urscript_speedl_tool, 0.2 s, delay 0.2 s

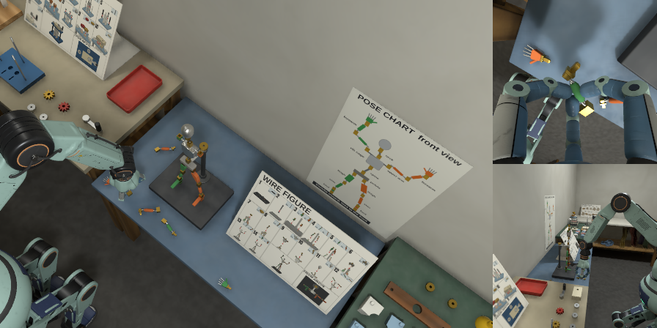R -267 1468 622, -9 99 11, 80 14 -58, 9, tips 0 -13 131, 13 8 131, -10 2 130. Base. Camera 2192, 8 89 44, 100 -9 0

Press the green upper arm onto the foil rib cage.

speedl(in_tool([0.079, -0.018, -0.191, 0.61, 0.38, 1.61]), a=5)
rq_move(255)
set_thumb([0.000, 0.000, 0.000])
set_index([0.002, -0.006, 0.000])
set_middle([0.000, 0.000, 0.000])
set_base([0.000, 0.000, 0.00])
